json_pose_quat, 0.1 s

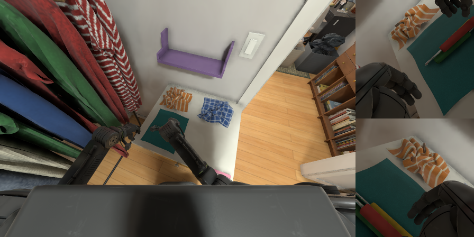R 443 63 889, 2 13 -99, 97 -24 -1, 25, tips 12 20 104, 18 58 105, 4 58 105, -11 58 102, -23 60 92. L 397 247 893, 1 0 -100, -93 38 -1, 29, tips 12 -18 105, 18 -60 105, 3 -60 105, -11 -60 102, -23 -62 92. Base. Head 0 57. Camera 125 27 1497, 54 -1 -84, 0 -100 2
{"right": {"position": [0.443, 0.063, 0.889], "rotation": [0.044, -0.786, -0.615, -0.049], "gripper": 0.025, "thumb": [0.012, 0.020, 0.104], "index": [0.018, 0.058, 0.105], "middle": [0.004, 0.058, 0.105], "ring": [-0.011, 0.058, 0.102], "little": [-0.023, 0.060, 0.092]}, "left": {"position": [0.397, 0.247, 0.893], "rotation": [0.001, -0.559, 0.829, -0.003], "gripper": 0.029, "thumb": [0.012, -0.018, 0.105], "index": [0.018, -0.060, 0.105], "middle": [0.003, -0.060, 0.105], "ring": [-0.011, -0.060, 0.102], "little": [-0.023, -0.062, 0.092]}, "base": [0.000, 0.000, 0.000], "head": [0.001, 1.000]}

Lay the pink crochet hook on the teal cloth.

{"right": {"position": [0.431, 0.047, 0.888], "gripper": 0.029, "thumb": [0.012, 0.018, 0.104], "index": [0.018, 0.060, 0.105], "middle": [0.003, 0.061, 0.105], "ring": [-0.011, 0.062, 0.102], "little": [-0.023, 0.062, 0.092]}, "left": {"position": [0.396, 0.247, 0.893], "thumb": [0.013, -0.019, 0.105], "middle": [0.003, -0.059, 0.105], "ring": [-0.011, -0.061, 0.102]}}
